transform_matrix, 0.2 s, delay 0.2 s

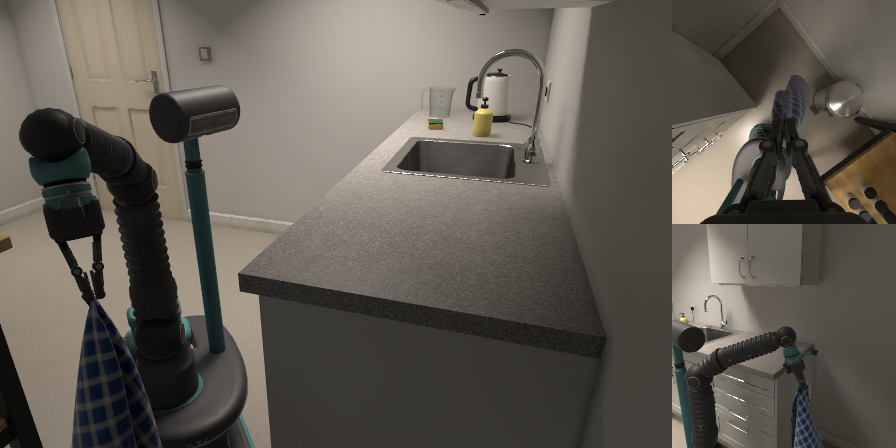R 462 -87 975, 35 5 -94, 14 -99 0, 2. Camera 1159 -19 1333, -83 40 -39, 44 90 -1
matrix: 0.926 0.141 0.350 0.462 0.134 -0.990 0.045 -0.087 0.353 0.005 -0.936 0.975; gripper: 0.002

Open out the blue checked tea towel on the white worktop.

matrix: 0.934 0.197 0.298 0.418 0.172 -0.979 0.106 -0.047 0.312 -0.048 -0.949 0.960; gripper: 0.000
